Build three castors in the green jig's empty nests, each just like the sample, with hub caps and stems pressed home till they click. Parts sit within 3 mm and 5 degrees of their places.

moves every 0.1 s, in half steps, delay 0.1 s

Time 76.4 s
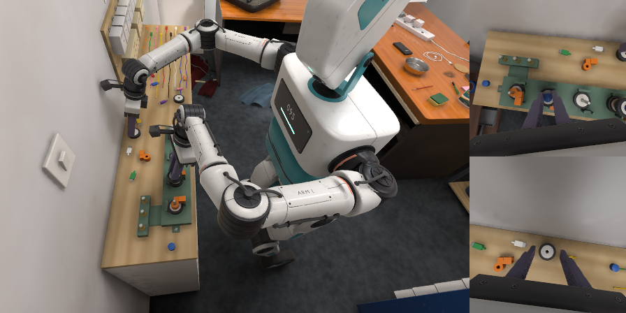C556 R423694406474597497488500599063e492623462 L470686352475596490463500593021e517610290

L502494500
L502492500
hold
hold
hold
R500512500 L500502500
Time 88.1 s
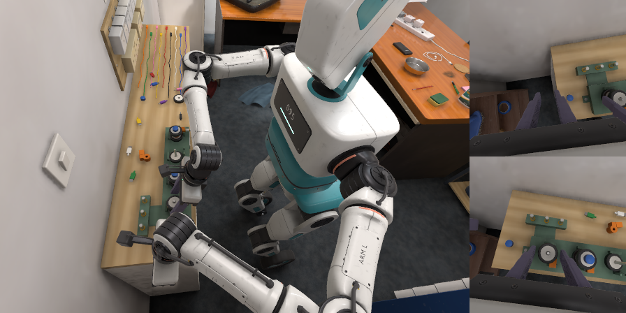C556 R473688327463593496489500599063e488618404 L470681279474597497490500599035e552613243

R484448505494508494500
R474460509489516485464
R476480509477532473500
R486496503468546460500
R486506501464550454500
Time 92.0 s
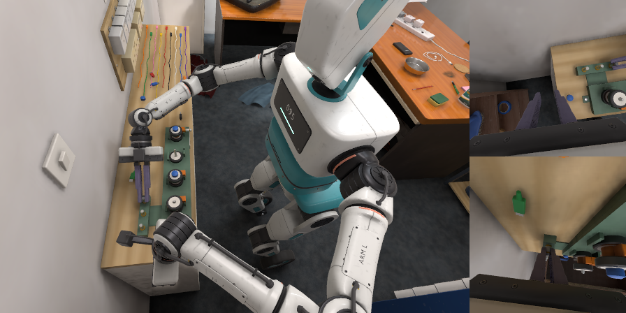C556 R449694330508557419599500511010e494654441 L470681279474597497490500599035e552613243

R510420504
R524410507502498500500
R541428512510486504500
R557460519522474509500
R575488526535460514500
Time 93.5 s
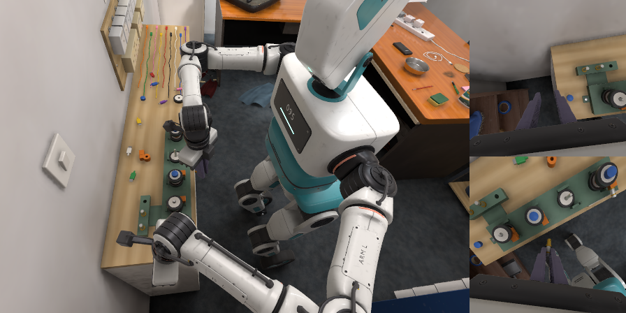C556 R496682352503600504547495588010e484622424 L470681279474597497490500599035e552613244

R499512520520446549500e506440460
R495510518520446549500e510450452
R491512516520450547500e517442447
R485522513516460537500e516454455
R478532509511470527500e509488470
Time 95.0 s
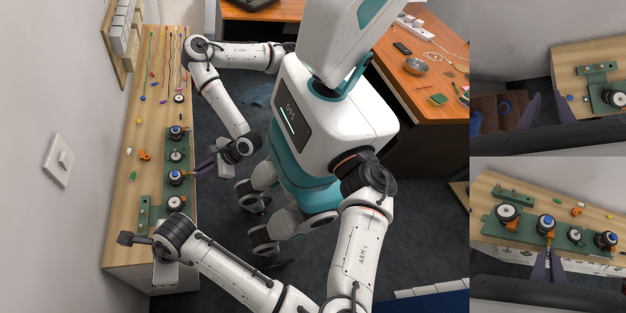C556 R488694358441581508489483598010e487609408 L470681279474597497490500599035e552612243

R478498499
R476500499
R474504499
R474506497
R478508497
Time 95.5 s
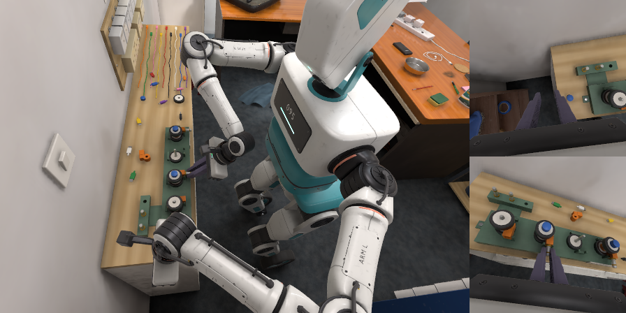C556 R483694358441581508489483598010e487608411 L470681279474597497490500599035e552612243

R472510497
hold
hold
R490504498
R502500498
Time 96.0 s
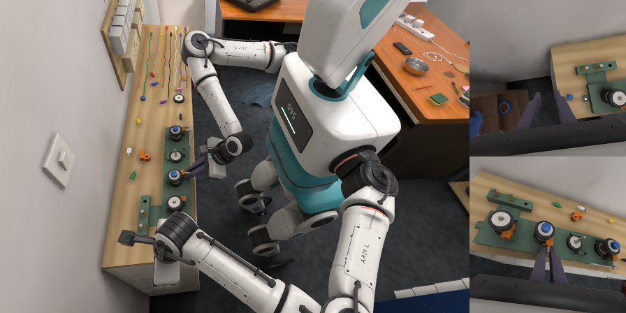C556 R482695358442581508489482598010e487608412 L470681279474596497490500599035e552612243

R512498499
R518496501
R514496501
hold
hold
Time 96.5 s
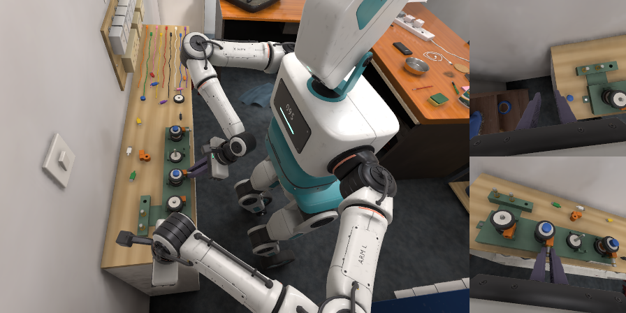C556 R483694358441580508490483598010e487608410 L469681279474597497490500599035e552612243

R504500500
R498500498500498498516
R498500498
R498500500500500498500
hold
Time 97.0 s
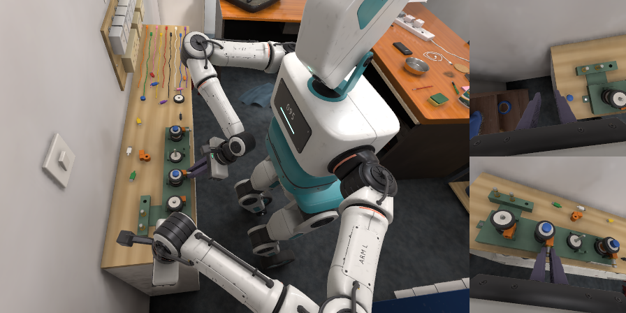C556 R483694358441580508489483598013e487608410 L470681279474597497490500599035e552612243

R500500500
hold
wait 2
R500476500 L505508524
R496448502 L510518551
R484430509 L514530573
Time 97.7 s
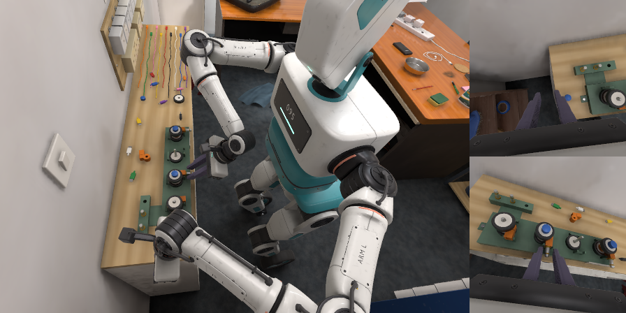C556 R483691358441581508490483598026e487607411 L470683282474597497490500599035e552613244

R471428515500502498511 L516538579
R463450518496508494500 L511544559e473512517
R459480520493518490500 L507544530e483510511
R451504524491524486500 L502528510502500500500
R443514527489526483500 L500510502
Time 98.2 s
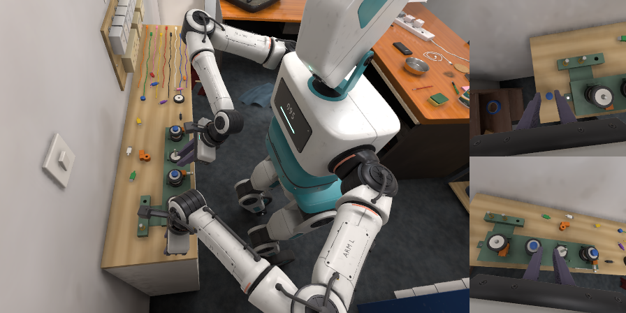C556 R474678362447584510497487599029e487599423 L473693296474597497490501599035e545615248

R432522533487528481500
R424530536489530481500
R420534536489528483500
R422534534487528483500
R428530533489526485500
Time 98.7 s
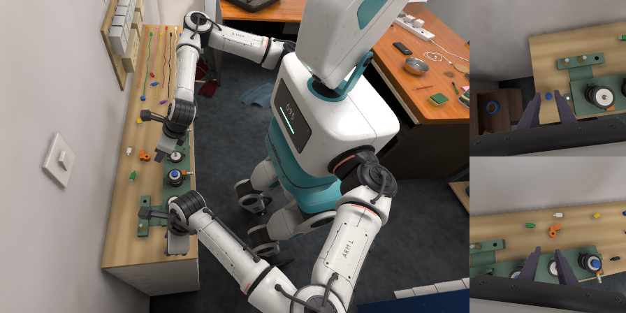C556 R454686371466593512522496597037e486606436 L473693296474597497490500599035e545616248

R438526529491522488500
R459524518492514492500
R477522511496508496500
R490514506
hold
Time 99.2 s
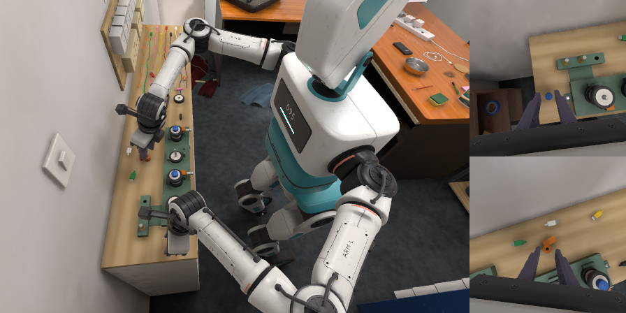C556 R442692377477597510537499593037e485613439 L473693297474597497490500599035e545616248

hold
hold
R498512498
R498526498498502500500
R500536500
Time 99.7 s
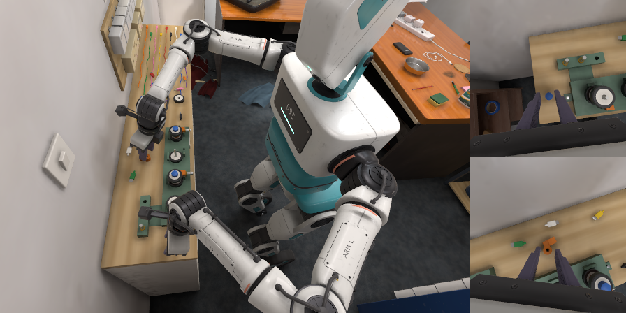C556 R442694377476597510537500593037e485613439 L473693296474597497490500599035e545616248

R500538500
R500528500
R500516500
hold
hold
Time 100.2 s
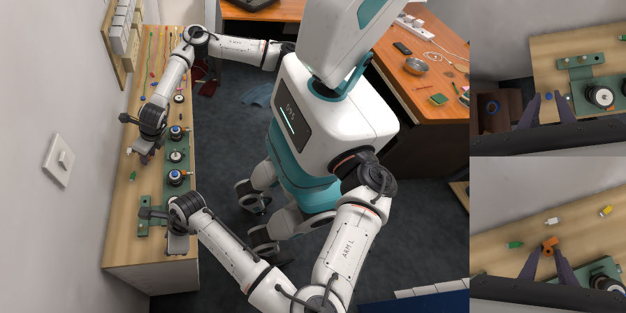C556 R442701377476597509538500593037e485617438 L473693296474597497490500599035e545616248

R500500498500500500463
hold
hold
hold
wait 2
R502474500
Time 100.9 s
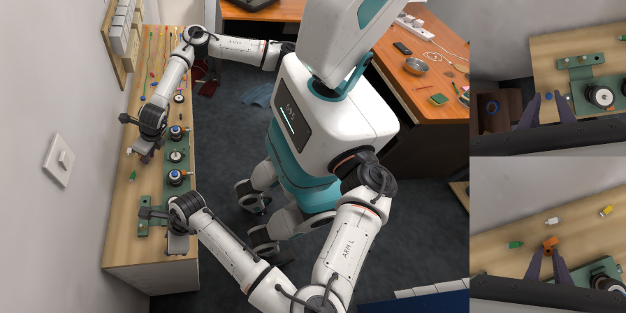C556 R442702377476597509538500593024e485617438 L473693297474597497490500599035e545616248

R506448500
R518436501500506500500
R528440501502518500500
R530456501502544500500
R528472501500566498500
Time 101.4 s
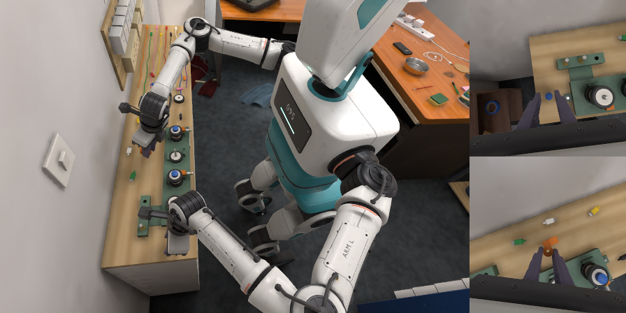C556 R445689377476597511543500590024e486611440 L473693297474597497490500599035e545616248

R528484501500576498500
R530486501500580500500
R536486502500580500500
R540486500500578500500e501488482
R542488498502578500500
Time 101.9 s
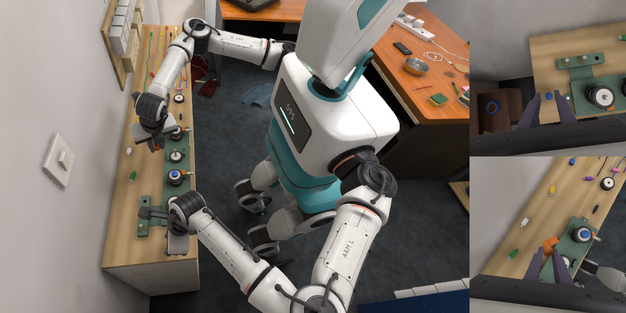C556 R454684377489597523591500542024e485610433 L473693296474597497490500599035e545616248

R544488498502580500500
R546490498500580500500
R542490498500576500500
R534500498500560500500
R522508497500542500500
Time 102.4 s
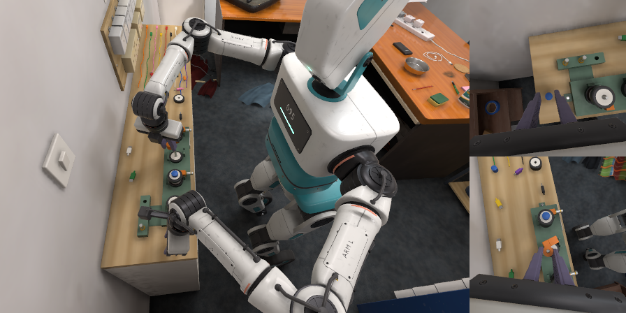C556 R466681377508597525595500470024e485608431 L473693297474597497490500599035e545616248

R512508499500522500500
hold
hold
hold
R496504500500498500500
R494508500500496500500
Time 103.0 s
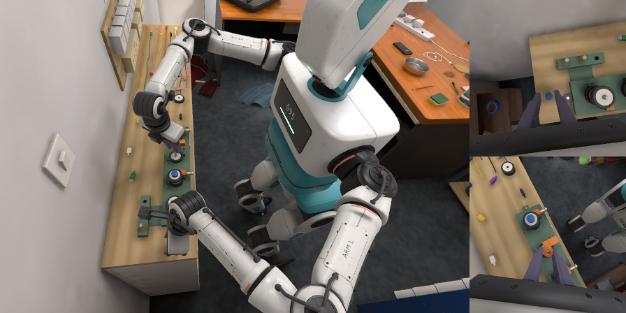C556 R469682376512597523587500452024e485609432 L473693296474597497490500599035e545616248

R496512500
R500516500
R500524500
R500530500
R500530500
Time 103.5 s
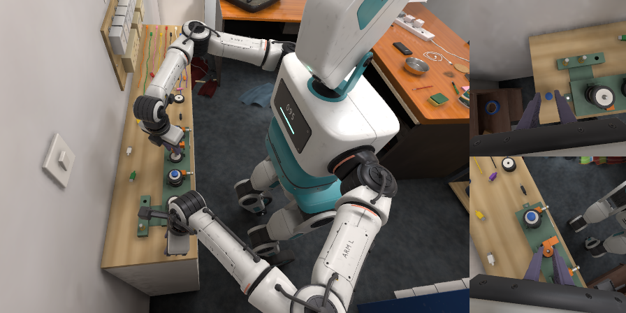C556 R468686376512597523588500453024e485611431 L473693296474597497490500599035e545616248

R500524498
R500514498
R500508500
R500504500500496500500
R500502500500494500500
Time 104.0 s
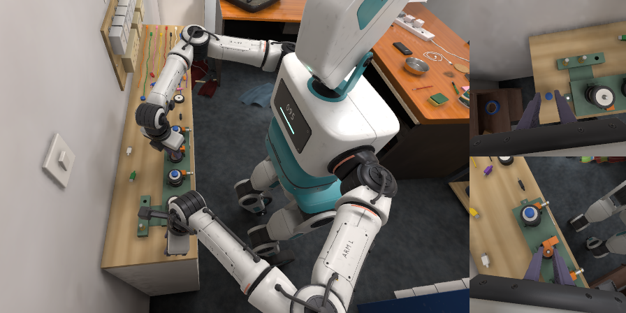C556 R468691376512597523588500453024e485614431 L473693296474597497490500599035e545616248

R500500500500502500500
R500500502500512500500
R500500500500506500500
R500500500500496500500
R500502500
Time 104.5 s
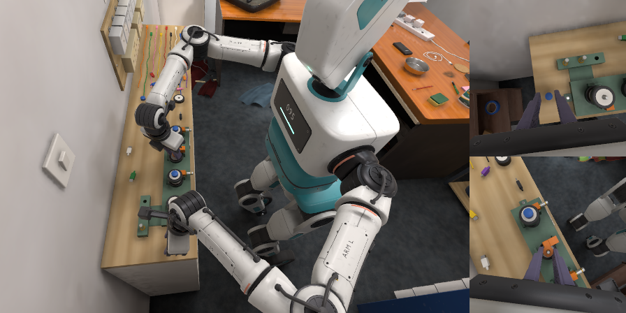C556 R468692376512597523587500451024e485614431 L473693297474597497490500599035e545616248

hold
R500502500
hold
hold
R500504500 L502518502
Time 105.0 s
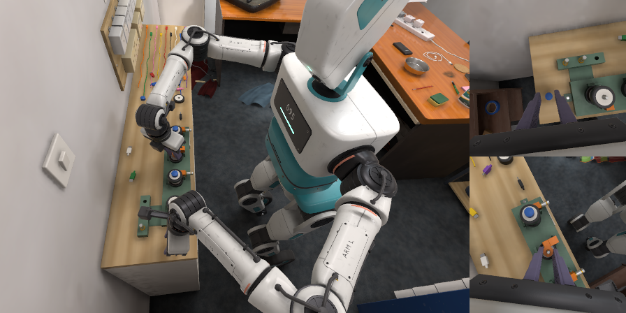C556 R468692376512597523588500453024e485614431 L473693297474597497490500599035e545616248

R500508500 L504534504500498500500
R500508500 L504540502
R500506500 L500534500
L500522500
hold
